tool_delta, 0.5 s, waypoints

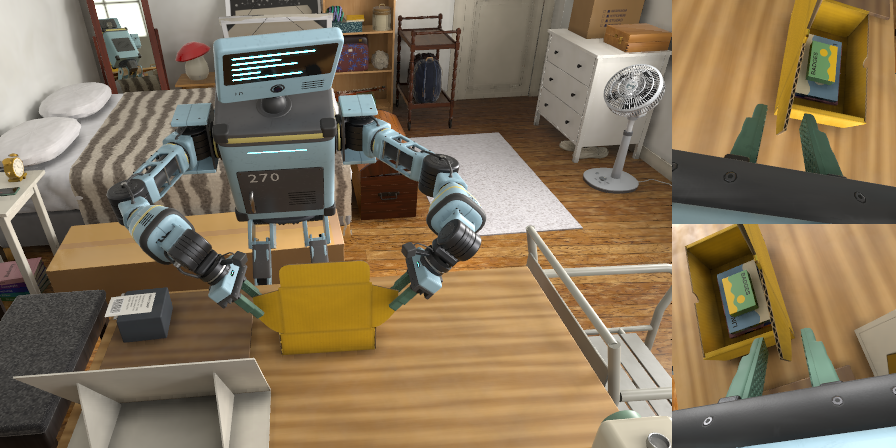R -201 804 925, 63 78 0, -5 5 -100, 35. L 111 802 938, -65 76 0, -4 -3 100, 35. Base. Camera 1767, -2 54 84, 100 3 0

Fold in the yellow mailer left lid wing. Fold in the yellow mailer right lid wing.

R500501504499500500465 L500500505501500499465 B500500500
